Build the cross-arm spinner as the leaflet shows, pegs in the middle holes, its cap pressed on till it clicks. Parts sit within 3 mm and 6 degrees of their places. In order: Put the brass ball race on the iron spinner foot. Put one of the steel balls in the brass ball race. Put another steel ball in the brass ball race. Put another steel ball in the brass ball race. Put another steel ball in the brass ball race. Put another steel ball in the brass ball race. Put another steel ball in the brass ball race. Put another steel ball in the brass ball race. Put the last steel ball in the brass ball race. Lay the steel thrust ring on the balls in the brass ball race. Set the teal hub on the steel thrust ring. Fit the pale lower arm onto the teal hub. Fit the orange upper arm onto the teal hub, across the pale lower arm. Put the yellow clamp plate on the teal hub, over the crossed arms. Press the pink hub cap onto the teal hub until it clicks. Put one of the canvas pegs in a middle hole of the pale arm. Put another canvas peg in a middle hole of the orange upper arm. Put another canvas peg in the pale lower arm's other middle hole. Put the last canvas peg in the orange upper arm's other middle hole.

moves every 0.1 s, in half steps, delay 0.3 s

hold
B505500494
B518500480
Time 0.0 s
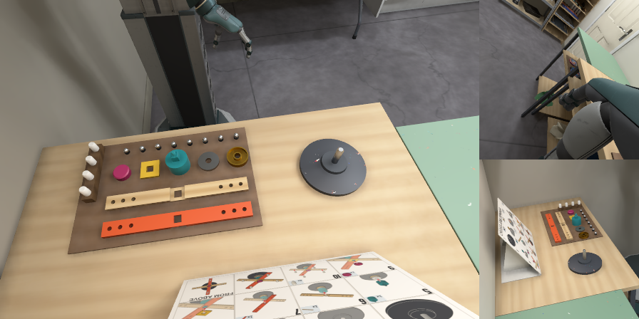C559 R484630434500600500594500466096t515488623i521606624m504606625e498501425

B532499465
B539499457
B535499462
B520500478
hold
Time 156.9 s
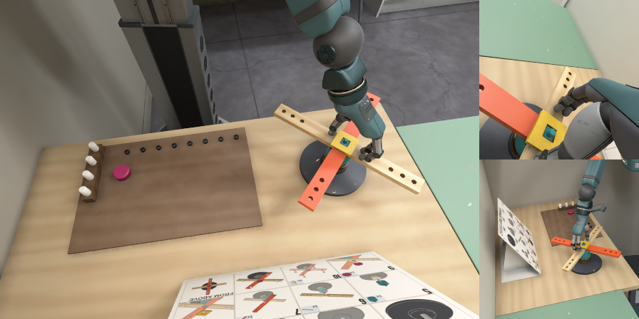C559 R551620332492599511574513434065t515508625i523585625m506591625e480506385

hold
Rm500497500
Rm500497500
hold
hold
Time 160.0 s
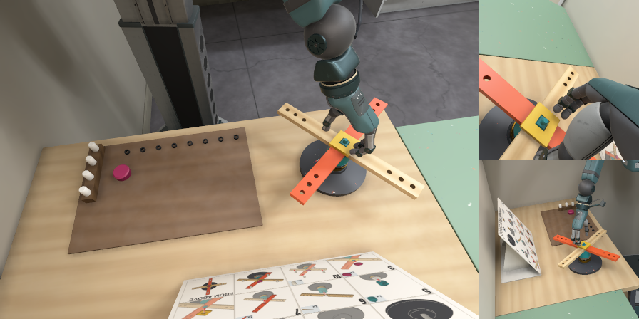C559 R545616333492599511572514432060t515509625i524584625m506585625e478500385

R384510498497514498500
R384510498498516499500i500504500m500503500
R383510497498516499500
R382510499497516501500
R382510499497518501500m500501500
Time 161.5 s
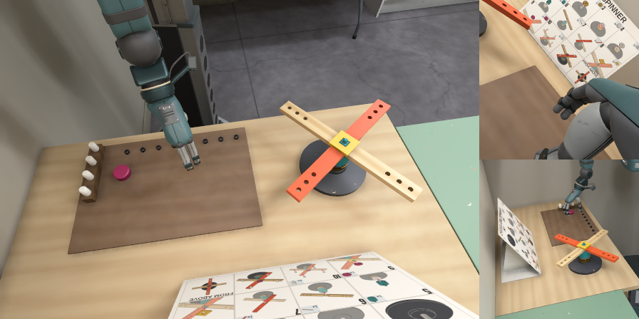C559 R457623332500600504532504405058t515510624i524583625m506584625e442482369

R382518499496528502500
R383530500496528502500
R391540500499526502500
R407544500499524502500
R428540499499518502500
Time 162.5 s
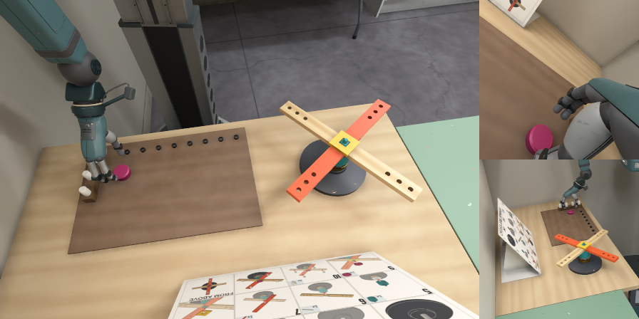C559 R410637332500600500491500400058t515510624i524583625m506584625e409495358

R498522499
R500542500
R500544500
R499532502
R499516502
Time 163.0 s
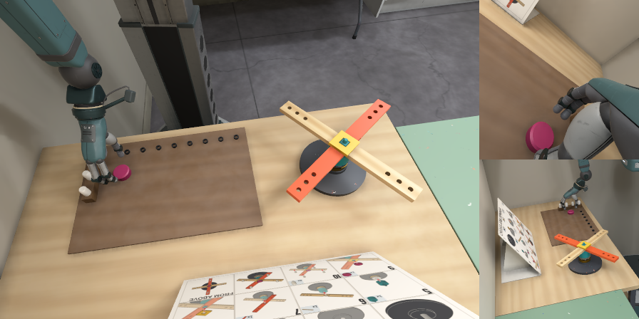C559 R410640332500600500490500400058t515510624i524583625m506584625e408497357

hold
hold
R500500500t500506500i500495500m500495500
hold
Ri500495500m500495500
Rt500504500i500495500m500495500
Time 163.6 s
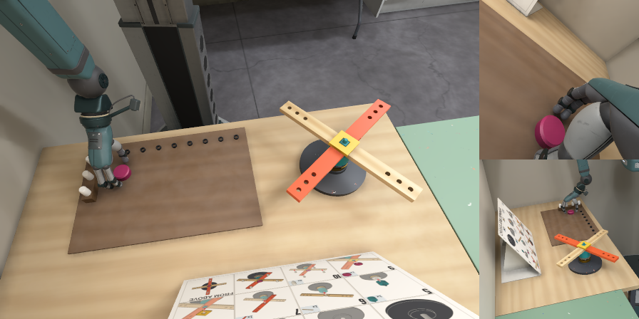C559 R409645332500600500490500400058t515510624i524583625m506583625e408505355

Rt500504500i500495500m500495500
Ri500495500m500495500
Rt499504500i500495500m500495500
Rt499504500i500495500m500495500
Rt500499500i500500499m500495500
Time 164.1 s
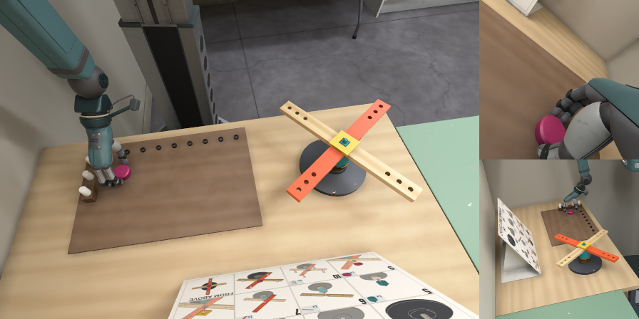C559 R409645332500600500490500400042t516518624i524575625m506575625e408505355

Rt501511498i499495499m500496499
Rt502523495i499490498m500492497
Rt503533490i498485497m500488495
R500498500m500487495
R503488499500498500500t503531491i498483496m500485495
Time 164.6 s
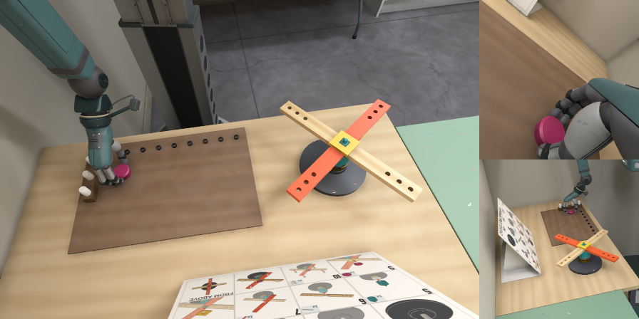C559 R409645332500600500490500400038t515519624i524572625m506571625e408505355

R512478500500496500500
R531476500500492500500
R553482501500486500500
R582482500500478500500
R602478501500474500500
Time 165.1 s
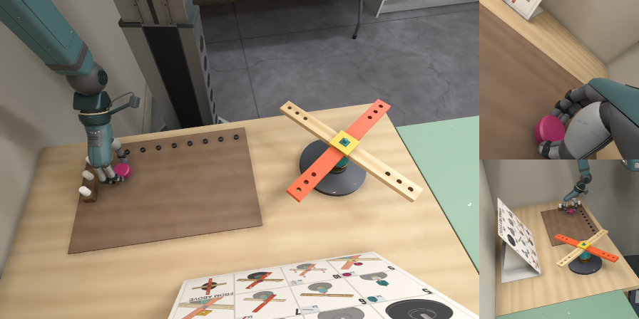C559 R411642332500600500492500400036t516521624i524571625m507571625e409502356

R611476501501472498500
R614476501501472498500
R616476502501472498500
R617476503501472498500
R617476503501472498500
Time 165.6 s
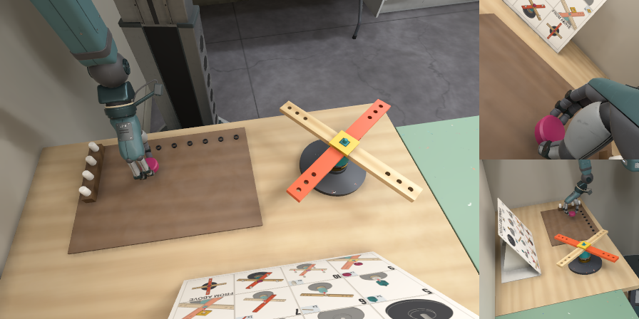C559 R434637332500600500513500401036t516521624i524571625m507571625e424497358

R617476503500472500500
R617476503501474498500
R617474503501476498500
R617474503501476498500
R616476502501478498500
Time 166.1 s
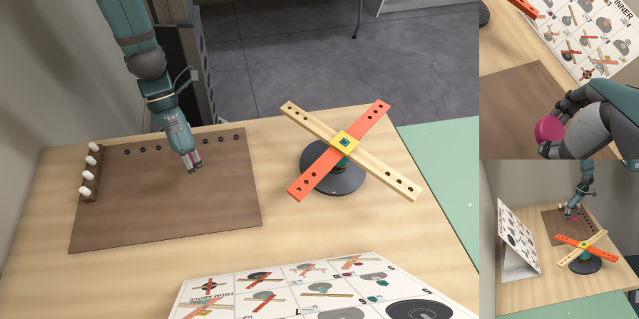C559 R463631332500600501538501407036t516521624i524571625m507571625e443491365

R616476502501480498500
R615476504501480498500
R614474505500480500500
R615474504501482498500
R615476504501484498500
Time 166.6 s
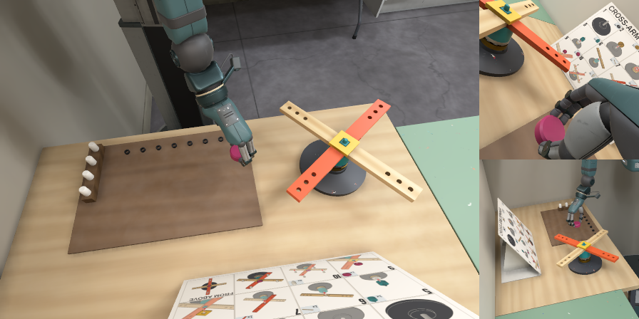C559 R492625332500600502555501417036t516521624i524571625m507571625e458487374

R615476504501484498500
R615476504498484499500
R615474504498484499500
R609476505501486498500
R605478505501488498500
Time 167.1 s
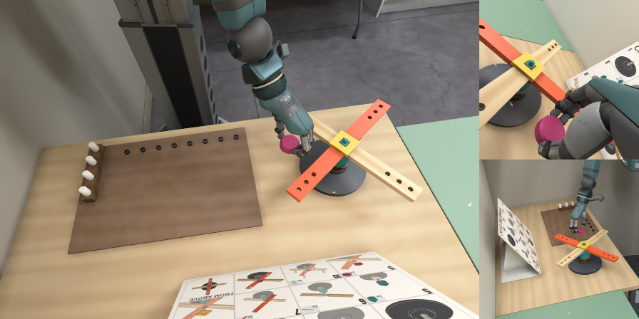C559 R522618333500600502568502427036t516521624i524571625m507571625e468489381

R587488503501492498500
R564496501499494497500
R536500503498496499500
hold
hold
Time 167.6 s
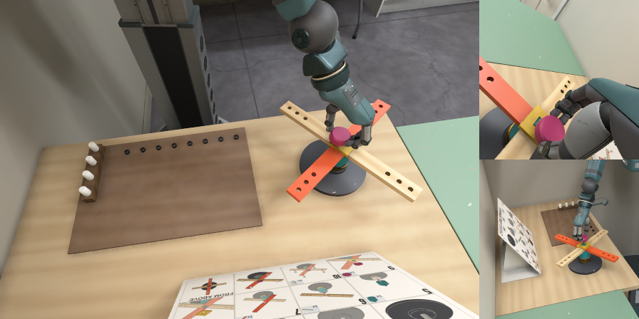C559 R548614333500600503575502434036t516521624i524571625m507571625e477495386

hold
R498504499501502498500
R499510497499502497500
R498512499
R500510500
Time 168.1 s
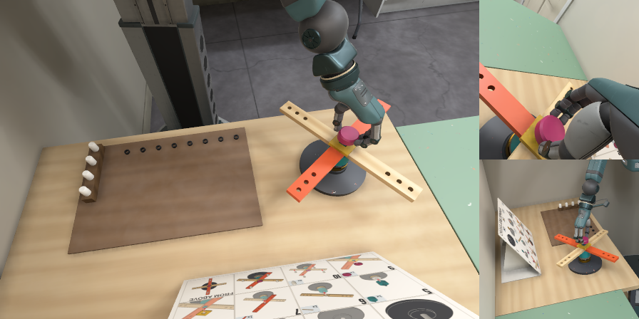C559 R551614334500600502576501435036t516521624i524571625m507571625e478497387

R500508500
R500508500
R498510499
R498512499
R500510500
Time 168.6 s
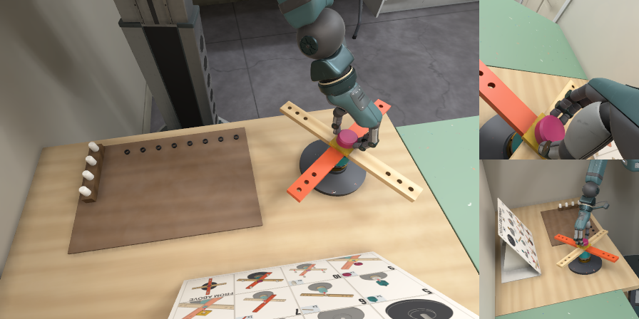C559 R551616333501600502576500435036t516521624i524571625m507571625e479499386

R500512500
R500516500
R497516501
R497516501
R497514501
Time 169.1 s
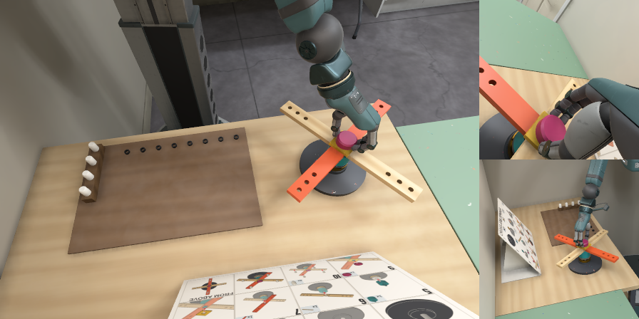C559 R551618333502600502576500435034t516521624i524570625m507570625e479501386

R497506501
R497500501
R499492502
R499486502
hold
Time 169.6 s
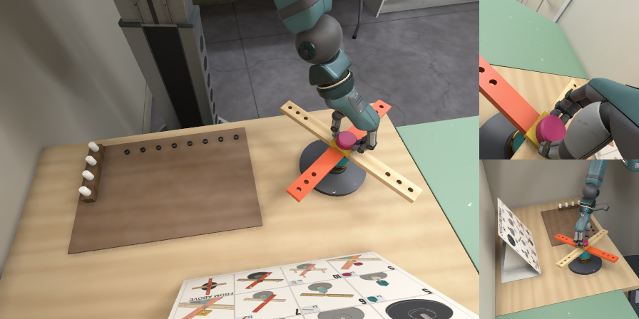C559 R551618333502600502576500435034t516521624i524570625m507570625e479501386

R498492499
hold
hold
R499500502
R499506502t502524494i498488497m499489497
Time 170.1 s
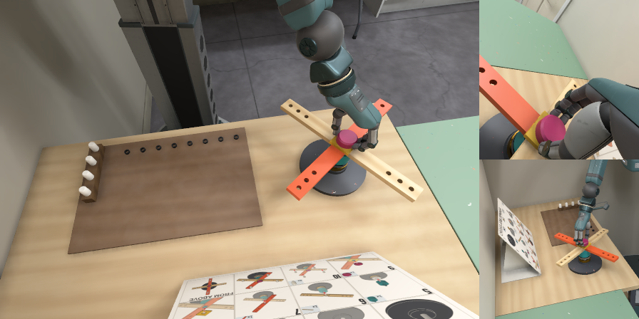C559 R551617333501600502576500435035t516521624i524571625m507570625e479500386

Rt501508499i499496499m500496499
Rt500499500i500501500m500501500
Rt500497500i500503500m501503500
Rt500496500i500505500m500505500
Rt500492500i500510500m500511500
hold
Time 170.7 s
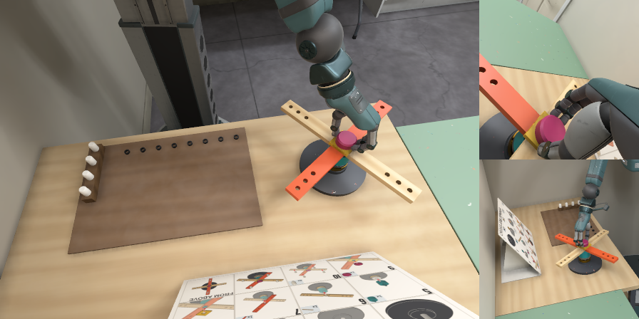C559 R551618333501600502576500435037t516519625i524572625m506571625e479501386

Rt500496500i500505500m500505500
Rt499500500
hold
R498496499
R496480500
